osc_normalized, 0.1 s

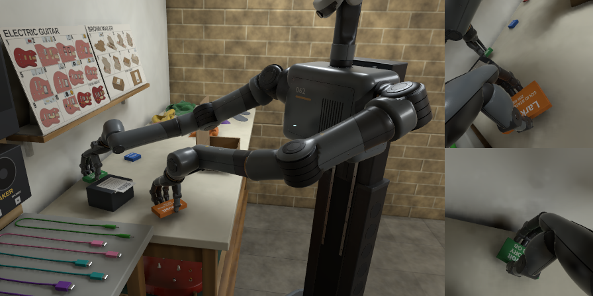R 620 -672 882, 15 7 -99, 41 -91 0, 39, tips 17 16 124, 26 71 125, 6 71 125, -15 71 121. L 467 -294 886, 1 -1 -100, -9 100 -1, 53, tips 17 -9 124, 26 -78 125, 6 -79 125, -15 -79 121. Base. Camera 889 582 1465, -55 -75 -37, -81 58 2

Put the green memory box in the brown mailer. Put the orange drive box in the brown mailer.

[-0.058, 0.074, 0.089, -0.006, 0.006, 0.068, 0.50, 0.000, 0.000, 0.000, 0.000, 0.000, 0.000, 0.000, 0.000, 0.000, 0.000, 0.000, 0.000, 0.039, -0.016, 0.124, 0.001, -0.001, 0.021, 0.20, 0.000, 0.000, 0.000, 0.000, 0.000, 0.000, 0.000, 0.000, 0.000, 0.000, 0.000, 0.000, 0.000, 0.000, 0.000]
